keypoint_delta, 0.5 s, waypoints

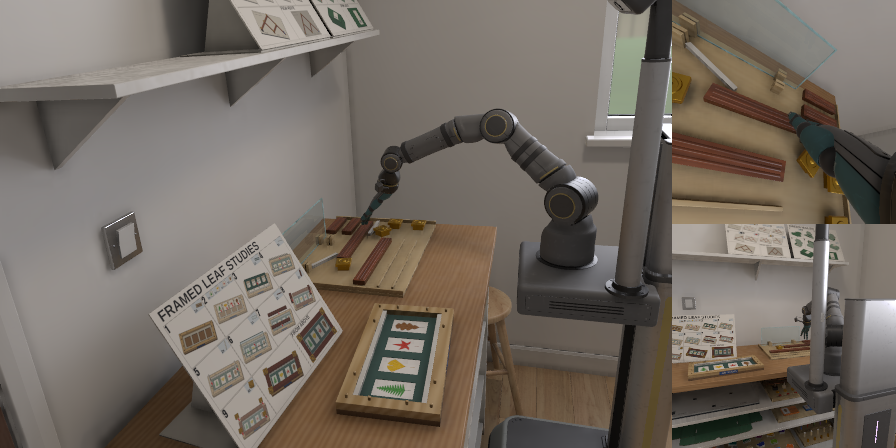R 102 620 1573, 22 94 -25, -62 34 71, 25, tips 47 87 62, 23 121 82, 4 129 86. Base. Camera 702, -3 36 93, 100 7 0

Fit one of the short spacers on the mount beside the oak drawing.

R497545504496501500503499494t500500500m500500500 B500500500
